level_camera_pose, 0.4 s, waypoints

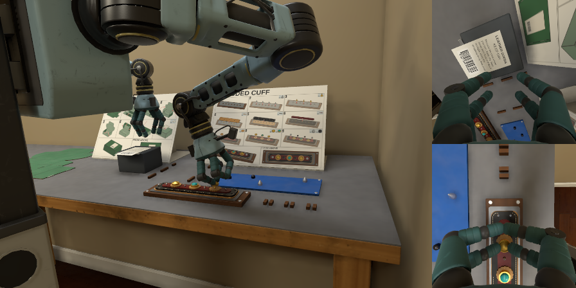R 2 252 709, 32 94 -14, -40 0 -92, 0, tips 19 -6 107, 19 5 107, -19 13 110, -19 -13 110. L -250 153 1034, 0 100 0, 69 0 73, 40, tips 19 28 131, 19 -28 131, -19 -28 131, -19 28 131. Base. Camera 293, -1 20 98, 100 6 0
R501563427532594486460500408000t500500500i500500500m500500500r500500500 L437538509500600500569500573040t500500500i500500500m500500500r500500500 B500500500

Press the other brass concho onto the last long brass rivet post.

Ri500501500m500496497r500504497
